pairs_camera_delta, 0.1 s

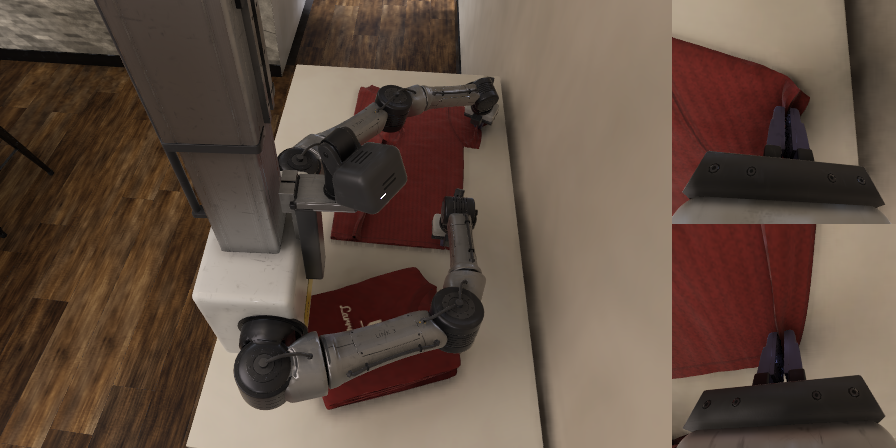R 310 42 1292, 5 43 90, 99 9 -10, 6. L 489 -348 1559, 23 28 93, 84 43 -33, 4. Base. Camera 1905, -3 -58 -82

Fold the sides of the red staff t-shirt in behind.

R: position x=-2 y=+3 z=+2 rotation rx=+0.1 ry=-0.1 rz=+0.1 grip=+1 | L: position x=-3 y=+2 z=+4 rotation rx=+0.2 ry=-0.3 rz=+0.2 grip=+2 | base forward=+0 left=+0 turn_left=+0.0
